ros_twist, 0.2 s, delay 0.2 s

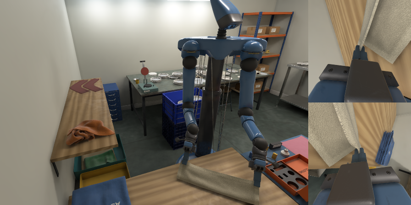R 661 -171 877, 77 -14 -63, 62 -11 78, 3. L 726 217 878, 77 -14 -63, -62 11 -78, 3. Base. Camera 1462 -144 1676, -87 -23 -44, -25 97 -2

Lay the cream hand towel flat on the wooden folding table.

right_twist: {linear: {x: -0.068, y: 0.013, z: -0.051}, angular: {x: -0.02, y: -0.06, z: 0.00}}
right_gripper: {position: 0.000}
left_twist: {linear: {x: -0.068, y: 0.013, z: -0.048}, angular: {x: -0.04, y: -0.05, z: 0.00}}
left_gripper: {position: 0.000}
cmd_vel: {linear: {x: 0.000, y: 0.000}, angular: {z: 0.00}}
